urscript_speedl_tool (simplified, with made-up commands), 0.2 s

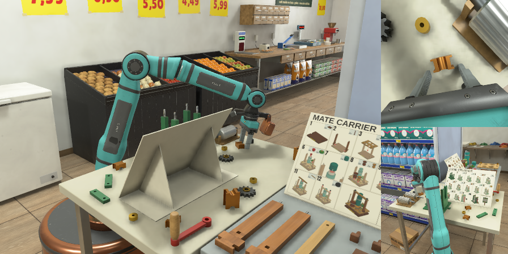R 255 564 1454, -18 98 -4, -21 0 98, 66. Base. Camera 1401, 0 31 95, 100 0 0

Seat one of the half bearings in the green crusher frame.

speedl(in_tool([0.001, 0.000, -0.002, 0.00, 0.00, 0.00]), a=5)
rq_move(194)
set_base([0.000, 0.000, 0.00])
